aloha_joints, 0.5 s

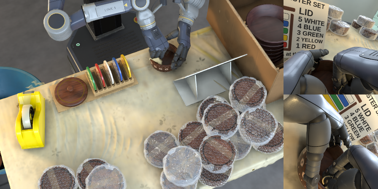R joints 21 70 -90 98 31 -83 61, 513 -24 23, 8 -17 -98, 97 25 4, 0, tips 17 44 122, 24 52 126, 5 36 119, -10 43 55, -22 42 51. L joints 0 16 -4 97 46 -66 20, 518 3 39, -4 -82 -57, -100 6 -2, 96, tips 17 4 125, 31 -126 113, 5 -116 123, -12 -113 119, -28 -99 105. Torso joints 424. Camera 1363 -508 1408, -46 22 -86, 46 89 -2
[-0.006, 0.277, -0.074, 1.688, 0.799, -1.147, 0.345, 1.00, 0.017, 0.004, 0.125, 0.031, -0.126, 0.113, 0.005, -0.116, 0.123, -0.012, -0.113, 0.119, -0.028, -0.099, 0.105, 0.359, 1.230, -1.567, 1.708, 0.549, -1.441, 1.058, 0.00, 0.017, 0.044, 0.122, 0.024, 0.052, 0.126, 0.005, 0.036, 0.119, -0.010, 0.043, 0.055, -0.022, 0.042, 0.051, 0.424]

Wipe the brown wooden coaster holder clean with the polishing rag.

[-0.005, 0.282, -0.072, 1.676, 0.794, -1.158, 0.358, 1.00, 0.014, -0.029, 0.126, 0.031, -0.128, 0.112, 0.004, -0.091, 0.126, -0.012, -0.104, 0.122, -0.027, -0.097, 0.106, 0.470, 1.184, -1.408, 1.517, 1.124, -1.152, 0.343, 0.00, 0.019, 0.067, 0.109, 0.017, 0.031, 0.116, 0.004, 0.033, 0.116, -0.010, 0.043, 0.055, -0.022, 0.042, 0.050, 0.424]
